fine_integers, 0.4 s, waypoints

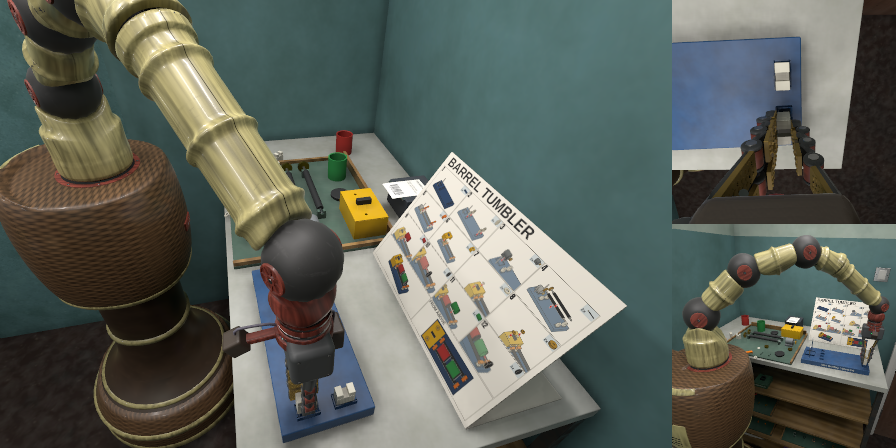R 472 -604 76, 0 -1 -100, 13 -99 1, 15. Base. Camera 448 -859 604, 17 77 -62, 98 -18 4
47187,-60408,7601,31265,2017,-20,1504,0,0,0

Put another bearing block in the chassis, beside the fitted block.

47192,-60393,6283,31317,2004,26,719,0,0,0
